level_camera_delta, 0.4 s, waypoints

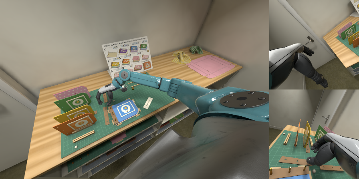R -187 487 340, -21 90 -38, -98 -21 3, 28, tips 15 23 125, 21 66 126, 4 65 126. L -515 159 -88, 0 100 0, 60 0 -80, 96, tips 15 12 123, 21 -106 124, 4 -106 125. Base. Head -37 47. Camera 572, 0 73 68, 100 0 0

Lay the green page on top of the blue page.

R481494514479525507488t500507499i500494500m500496499 L500500500 B500500500
